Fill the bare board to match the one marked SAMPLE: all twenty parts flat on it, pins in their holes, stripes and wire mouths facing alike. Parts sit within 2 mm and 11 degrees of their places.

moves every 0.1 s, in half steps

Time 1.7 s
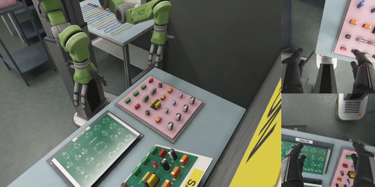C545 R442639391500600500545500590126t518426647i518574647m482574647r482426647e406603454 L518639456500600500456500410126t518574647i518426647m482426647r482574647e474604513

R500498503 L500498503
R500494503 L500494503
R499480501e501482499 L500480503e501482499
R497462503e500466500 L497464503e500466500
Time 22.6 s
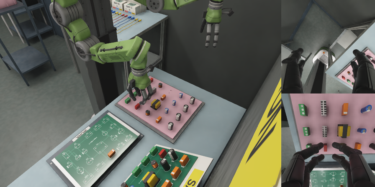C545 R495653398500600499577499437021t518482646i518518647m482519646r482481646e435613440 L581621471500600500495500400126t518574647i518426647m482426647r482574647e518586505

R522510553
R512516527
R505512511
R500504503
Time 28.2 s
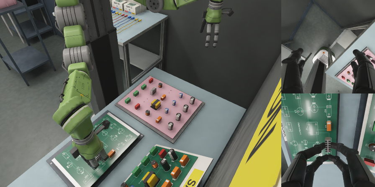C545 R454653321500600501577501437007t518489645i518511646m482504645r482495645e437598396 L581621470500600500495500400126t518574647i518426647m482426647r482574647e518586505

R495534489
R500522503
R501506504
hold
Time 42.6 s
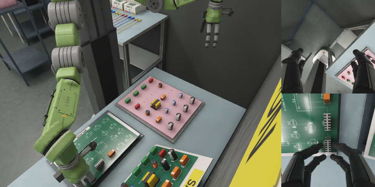C545 R444661309500600500577500436022t518480646i518519647m482514646r482485646e434592386 L581621470500600500495500400126t518574647i518426647m482426647r482574647e518586505

R500494503
R501480504t500502500r500498500
R504466510m500501500
R517464536r500499500
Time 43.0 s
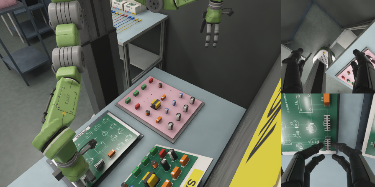C545 R445657310500600500577500436021t518482647i518518646m482518647r482482646e434592387 L581621470500600500495500400126t518574647i518426647m482426647r482574647e518586505

R532470566
R544482588
R551492598
R552498602
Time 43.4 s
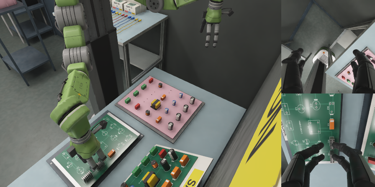C545 R453653326500600499577500436020t518482647i518518646m482518647r482482646e436602401 L581621470500600500495500400126t518574647i518426647m482426647r482574647e518586505

R552500602
R552502602503498500500
R552502602
R552500602
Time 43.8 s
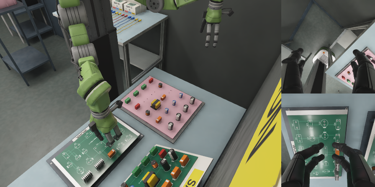C545 R463653345500600499577500437020t518482647i518518646m482518647r482482646e437609418 L581621470500600500495500400126t518574647i518426647m482426647r482574647e518586505

R552500602
R552500602
R552500602
R551500601
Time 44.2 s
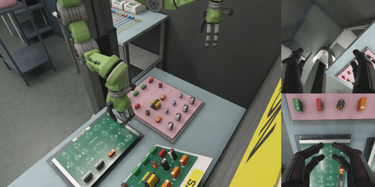C545 R476653370500600499578500437020t518482647i518518646m482518647r482482646e435612432 L581621470500600500495500400126t518574647i518426647m482426647r482574647e518586505

R548502598
R544502588
R536504573
R524512549
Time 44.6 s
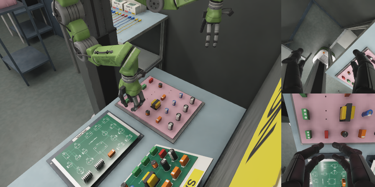C545 R485653388499600499577500437020t518482647i518518646m482518647r482482646e433614440 L581621471500600500495500400126t518574647i518426647m482426647r482574647e518586505

R512516524
R503512509
hold
hold
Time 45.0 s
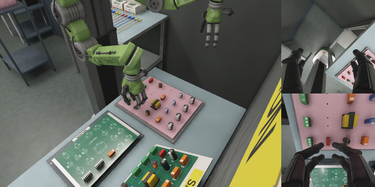C545 R487656391500600500577500437020t518482647i518518646m482518647r482482646e432615441 L581621470500600500495500400126t518574647i518426647m482426647r482574647e518586505

hold
hold
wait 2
R499500499
hold
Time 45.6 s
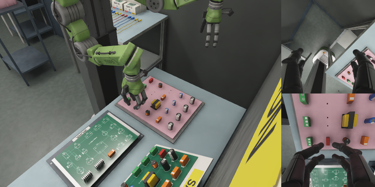C545 R487656391500600500578500437020t518482647i518518646m482518647r482482646e432615441 L581621471500600500495500400126t518574647i518426647m482426647r482574647e518586505

R497500500
hold
hold
R499518501
R497536503
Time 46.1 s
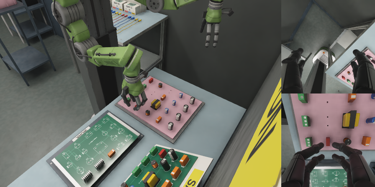C545 R487657391500600500578500437020t518482647i518518646m482518647r482482646e432615441 L581621471500600500495500400126t518574647i518426647m482426647r482574647e518586505

R497538503
R499530501499500499500
R499518501
hold
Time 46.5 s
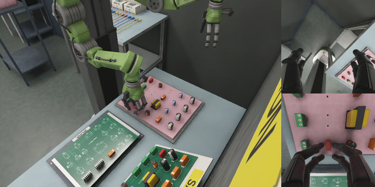C545 R487664391500600500578500437020t518482647i518518646m482518647r482482646e431617442 L581621470500600500495500400126t518574647i518426647m482426647r482574647e518586505

hold
R497498500
Rt500503500i500497500m500497500r500502500
Rt500505500i500495500m500495500r500504500
Rt500505500r500504500
Rt500505500i500495500m500495500r500504500
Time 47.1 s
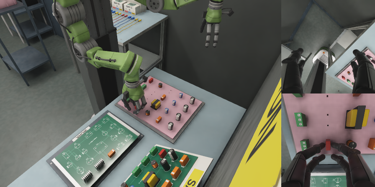C545 R487664391500600500578500437012t518486647i518515647m482514647r482485646e431617442 L581621470500600500495500400126t518574647i518426647m482426647r482574647e518586505

Rt500505500i500495500m500495500r500504500
Rt500501500i500498500m500495500r500504500
Ri500500499m500495500r500504500
Ri500500499m500495500r500505500
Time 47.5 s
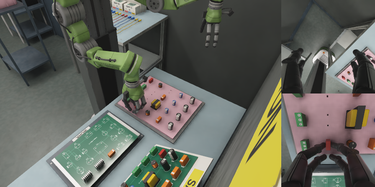C545 R487664391500600500578500437010t518488647i518514647m482509647r482489646e431617442 L581621471500600500495500400126t518574647i518426647m482426647r482574647e518586505

Rm500495500
Rr500505500
Rt500502499i500498499m500498499r500501499
Rt500515493i500480491m500481489r500519490
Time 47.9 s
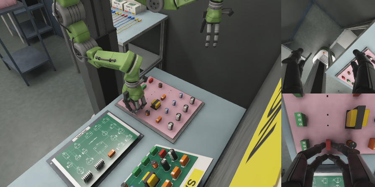C545 R487664391500600500578500437010t518488647i518514647m482506647r482492647e431617442 L581621470500600500495500400126t518574647i518426647m482426647r482574647e518586505

Rt500527485i500464478m500465475r500534476
Rt500533478i500455467m500457463r500543465
Rm500458464
Rr500541467
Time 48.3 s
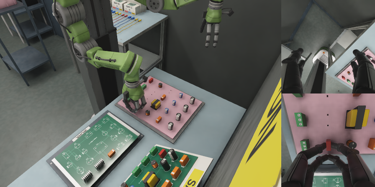C545 R487664391500600500578500437005t518491646i518512646m482503645r482494645e431617442 L581621470500600500495500400126t518574647i518426647m482426647r482574647e518586505

Rt500530480m500459465
hold
hold
R499480501
R496460498500498500500
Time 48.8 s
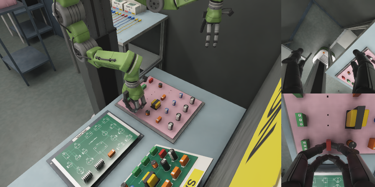C545 R487663391500600500577500437005t518491645i518512646m482504645r482495645e431616442 L581621470500600500495500400126t518574647i518426647m482426647r482574647e518586505

R486448488500492500500
R470448474500484500500
R449460452500470500500
R434476436500456500500
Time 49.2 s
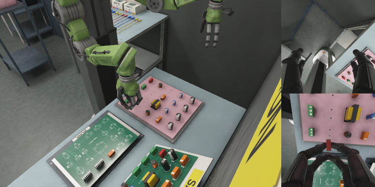C545 R481652385501600500585499447005t518491645i518512646m482504645r482495645e431614440 L581621471500600500495500400126t518574647i518426647m482426647r482574647e518586505

R427490428501446501500
R426496427500444503500
R427500428499444501500
R429500430499444501500
